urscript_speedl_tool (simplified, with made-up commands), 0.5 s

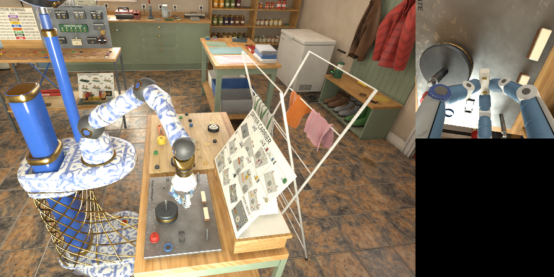R -62 748 678, -1 100 1, 99 1 -16, 12, tips 0 -14 146, 13 7 146, -12 7 145. Base. Camera 837, 2 56 83, 100 -4 0

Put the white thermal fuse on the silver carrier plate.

speedl(in_tool([-0.198, 0.032, 0.035, -0.01, 0.00, 0.39]), a=5)
rq_move(255)
set_thumb([0.000, 0.000, 0.000])
set_index([0.000, 0.000, 0.000])
set_middle([0.000, 0.000, 0.000])
set_base([0.000, 0.000, 0.000])
